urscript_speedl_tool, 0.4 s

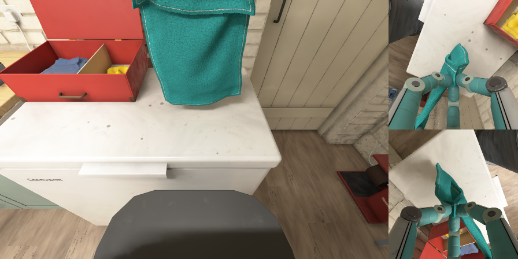R 86 42 394, -5 100 6, -87 -1 -50, 5, tips 0 -11 143, 8 6 142, -9 7 143. L -88 42 393, 5 100 7, -87 1 50, 5, tips 0 12 143, 8 -4 142, -9 -5 142. Base. Head 0 48. Camera 401, 0 75 67, 100 0 0

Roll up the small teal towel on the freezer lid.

speedl(in_tool([0.057, 0.031, -0.005, -0.01, 0.03, 0.00]), a=5) # right
rq_move(237) # right
set_thumb([0.000, 0.000, 0.000]) # right
set_index([0.000, 0.000, 0.000]) # right
set_middle([0.000, 0.000, 0.000]) # right
speedl(in_tool([0.056, -0.033, -0.005, 0.02, 0.03, 0.01]), a=5) # left
rq_move(237) # left
set_thumb([0.000, 0.000, 0.000]) # left
set_index([0.000, 0.000, 0.000]) # left
set_middle([0.000, 0.000, 0.000]) # left
set_base([0.000, 0.000, 0.000])
set_head([0.00, 0.00])
